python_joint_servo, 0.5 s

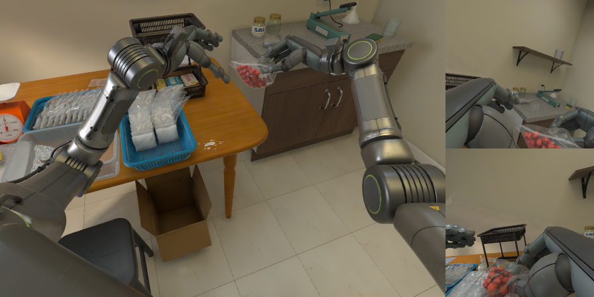R joints 69 -3 49 69 -64 -6, 782 203 294, -28 76 -59, 75 56 36, 2, tips 20 49 146, 25 71 149, 5 67 150, -15 64 145, -33 66 130. L joints 32 42 132 27 -78 82, 677 298 349, 63 -56 -54, -77 -54 -34, 114, tips 18 13 147, 25 -125 148, 5 -125 149, -15 -125 145, -33 -123 122. Torso joints 640. Camera 131 37 621, 64 30 -71, 42 -91 0
right.servo_j([1.207, -0.060, 0.860, 1.206, -1.124, -0.105])
right.gripper.move(0.002)
right.move_thumb(0.020, 0.049, 0.146)
right.move_index(0.025, 0.071, 0.149)
right.move_middle(0.005, 0.067, 0.150)
right.move_ring(-0.015, 0.064, 0.145)
right.move_little(-0.033, 0.066, 0.130)
left.servo_j([0.551, 0.737, 2.299, 0.471, -1.366, 1.436])
left.gripper.move(0.114)
left.move_thumb(0.018, 0.013, 0.147)
left.move_index(0.025, -0.125, 0.148)
left.move_middle(0.005, -0.125, 0.149)
left.move_ring(-0.015, -0.125, 0.145)
left.move_little(-0.033, -0.123, 0.122)
torso.move(0.640)

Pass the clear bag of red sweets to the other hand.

right.servo_j([1.213, -0.054, 0.859, 1.241, -1.119, -0.057])
right.gripper.move(0.000)
right.move_thumb(0.021, 0.069, 0.138)
right.move_index(0.024, 0.057, 0.144)
right.move_middle(0.005, 0.057, 0.146)
right.move_ring(-0.015, 0.062, 0.145)
right.move_little(-0.032, 0.064, 0.130)
left.move_index(0.025, -0.124, 0.148)
left.move_little(-0.033, -0.123, 0.123)
